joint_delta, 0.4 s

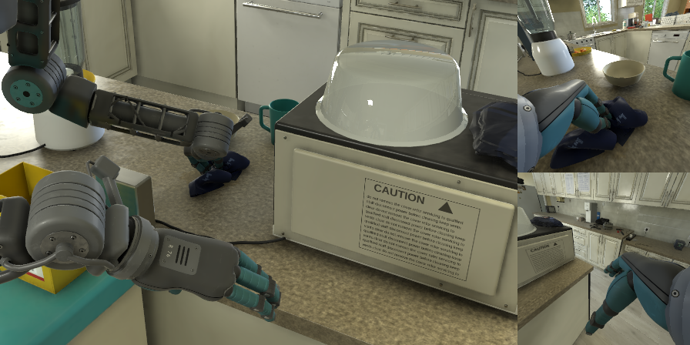R joints 24 25 -31 101 46 -58 24, 560 -49 1182, -6 49 -87, 95 30 11, 96, tips 15 -12 123, 21 106 124, 4 106 125, -13 107 122. L joints -23 0 27 96 -35 -92 148, 152 554 933, 7 44 -89, 95 -30 -7, 0, tips 14 -39 125, 22 -50 126, 3 -49 126, -11 -41 119. Torso joints 723. Camera 903 -563 1699, -43 75 -50, 87 50 0

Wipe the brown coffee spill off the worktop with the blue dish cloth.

R499501500502500499501500 L392442558556527555513501t507457474i495528485m502515491r500499500
